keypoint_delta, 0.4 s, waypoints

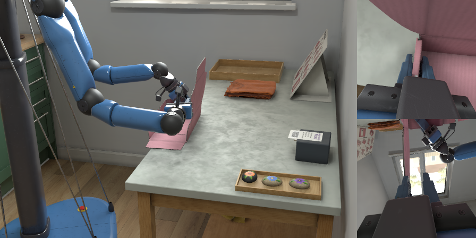R 3 605 1710, 19 2 98, -98 8 18, 27. L 43 739 2005, 62 78 -3, -25 16 -96, 18. Base. Camera 1530, -1 37 93, 100 3 0

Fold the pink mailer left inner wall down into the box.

R501501500499499500499499500 L499517495505498520499498503 B500500500
